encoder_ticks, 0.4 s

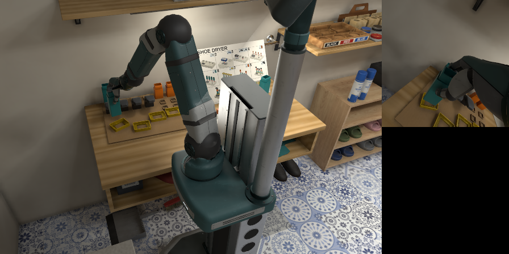R joints 71 17 123 -12 16, 259 -519 1005, 24 -19 -95, 9 -97 22, 30, tips 15 24 124, 23 70 125, 6 70 125. Torso joints 628. Base. Camera 373 665 1751, -30 -73 -62, -93 37 1
2861,2245,3448,1917,2232,30,15,24,124,23,70,125,6,70,125,628,0,0,2048

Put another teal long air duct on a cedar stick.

2801,2146,3577,1889,2241,16,18,54,114,22,54,121,5,56,120,628,0,0,2048
